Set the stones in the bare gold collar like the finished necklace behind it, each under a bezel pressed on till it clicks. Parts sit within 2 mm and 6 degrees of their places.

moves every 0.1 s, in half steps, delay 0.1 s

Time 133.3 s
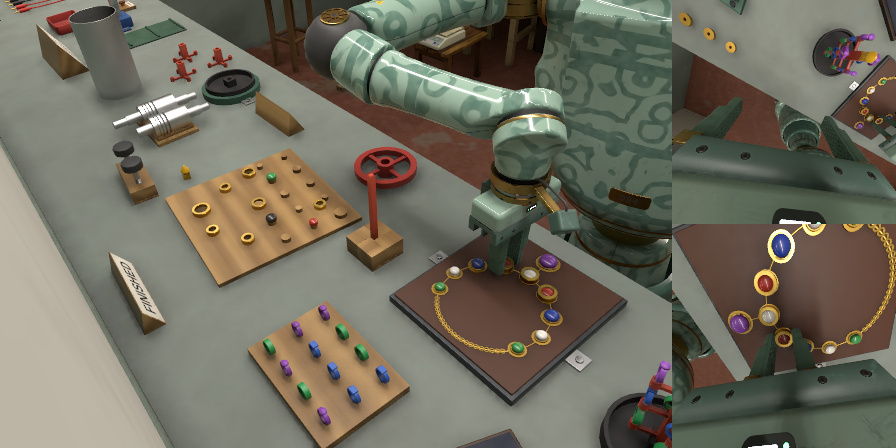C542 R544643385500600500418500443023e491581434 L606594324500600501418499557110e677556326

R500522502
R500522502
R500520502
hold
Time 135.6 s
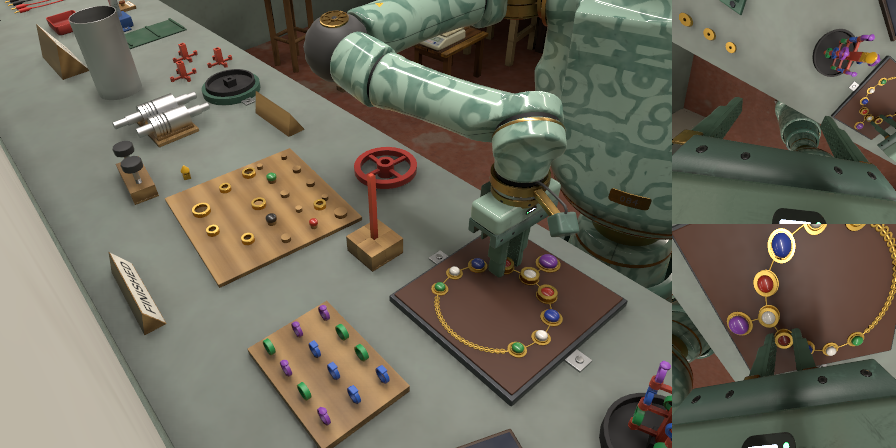C542 R544644385500600499418500443031e491582434 L606594324500600501418499557110e677556326

hold
R502496500
R502484500
R498472504
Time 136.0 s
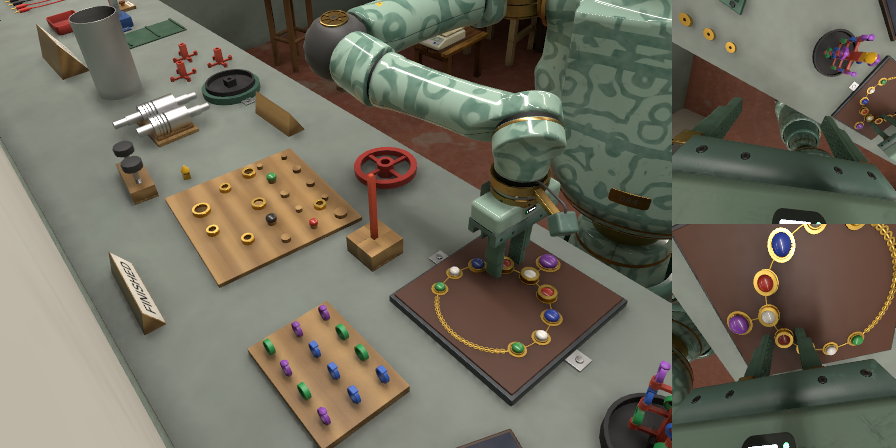C542 R544643385500600499418500443032e491581434 L606594324500600501418499557110e677556326

R488458517502504500500
R474452533502508500500
R455454555500510500500
R439460572500512500500
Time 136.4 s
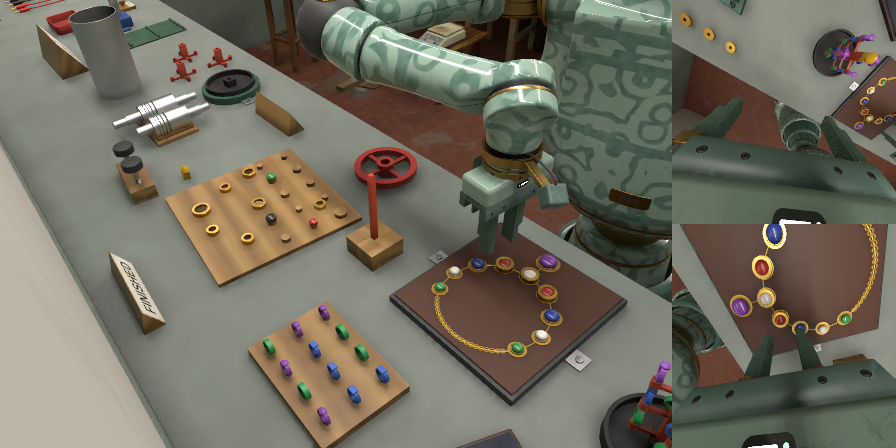C542 R540635390500600500416500446032e488575438 L606595324500600501418499557110e677556326

R430468581500514500500
R426476580500514500500
R421482577502514500500
R417486575502514500500
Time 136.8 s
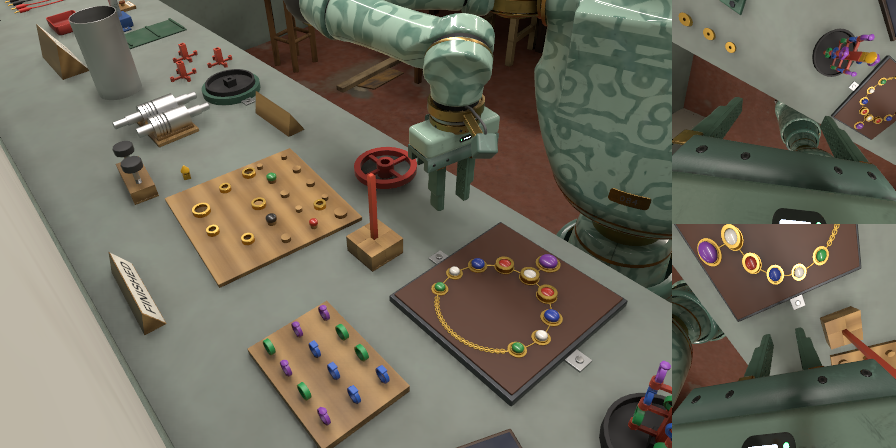C542 R525629406500600499411500455032e482571462 L606594324500600501418499557110e677556326

R411490570502514500500
R406494564502514502500
R403498555502514502500
R398502549502514500500
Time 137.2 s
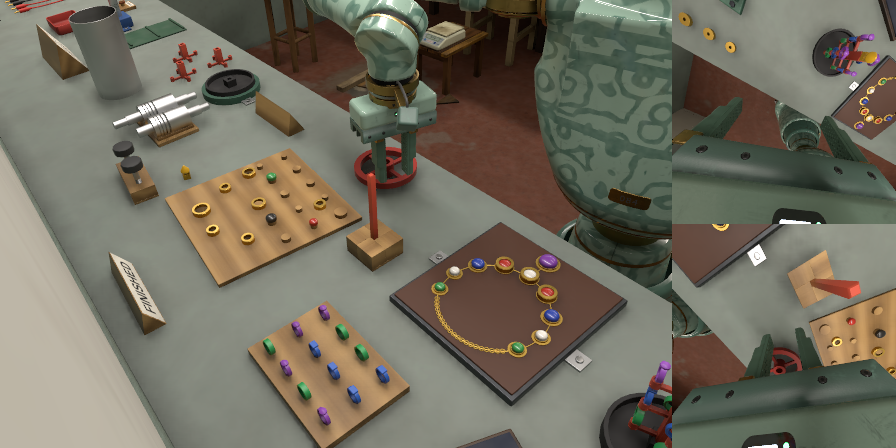C542 R506627420500600499407500464032e484572487 L606594324500600501418499557110e677556326

R393504540502516500500
R392508532502516502500
R391512524500514502500
R389516518500514502500
